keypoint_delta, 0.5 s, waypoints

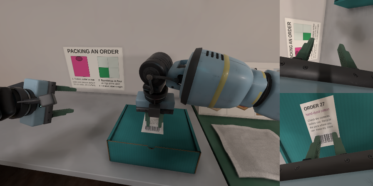R 50 277 360, 4 97 22, 99 0 -16, 30. L -230 190 367, 31 40 86, -14 92 -37, 60. Base. Head 0 24. Camera 390, 0 41 91, 100 0 0

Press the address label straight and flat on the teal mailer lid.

R510466495483499502516499497 L500500500 B500500500
